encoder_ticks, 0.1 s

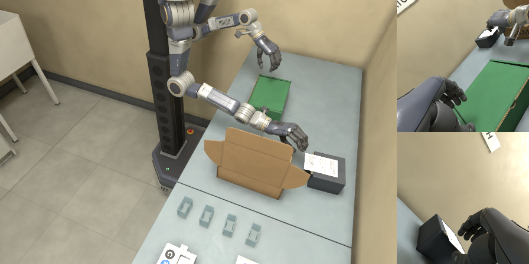R joints 40 7 -32 76 28 5 -39, 613 -316 975, 72 -29 -63, 68 7 73, 28, tips 15 25 124, 21 68 126, 4 69 126, -13 69 121, -27 71 109. L joints 34 -17 -51 126 -3 -67 -14, 388 53 1031, 19 -9 -98, -90 39 -21, 41, tips 15 -19 124, 21 -75 125, 4 -75 125, -13 -75 121, -27 -78 109. Torso joints 730. Base. Camera 526 -1057 1783, -27 61 -74, 92 40 0
2504,2126,1689,2914,2372,2102,1605,28,15,25,124,21,68,126,4,69,126,-13,69,121,-27,71,109,2434,1858,1471,3485,2019,1286,1893,41,15,-19,124,21,-75,125,4,-75,125,-13,-75,121,-27,-78,109,730,0,0,2048

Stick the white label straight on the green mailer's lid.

2554,2140,1629,2879,2330,2130,1663,28,15,25,124,21,69,126,4,69,126,-13,70,121,-27,72,109,2434,1856,1473,3484,2020,1288,1891,41,15,-19,124,21,-75,125,4,-76,125,-13,-75,121,-27,-78,109,730,0,0,2048
